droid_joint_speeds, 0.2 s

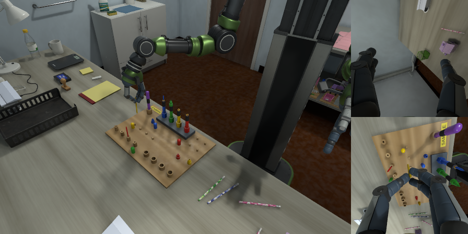R joints 32 10 90 12 -63 158, 519 -481 200, -4 -3 -100, -98 22 3, 0, tips 0 -7 146, 12 8 148, -12 5 146. L joints 0 -3 132 0 -110 0, 545 222 406, 86 0 -51, -51 0 -86, 126, tips 0 75 145, 12 -74 147, -12 -74 147. Torso joints 777. Base. Camera 1047 142 775, -60 -46 -65, -60 80 -1

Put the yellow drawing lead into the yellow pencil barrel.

[-0.20, -0.47, 0.73, -0.07, -0.31, 0.01, 1.00, 0.000, 0.000, 0.000, 0.000, 0.000, 0.000, 0.000, 0.000, 0.000, 0.00, 0.00, 0.00, 0.00, 0.00, 0.00, 0.00, 0.000, 0.000, 0.000, 0.000, 0.000, 0.000, 0.000, 0.000, 0.000, 0.000, 0.000, 0.000, 0.00]
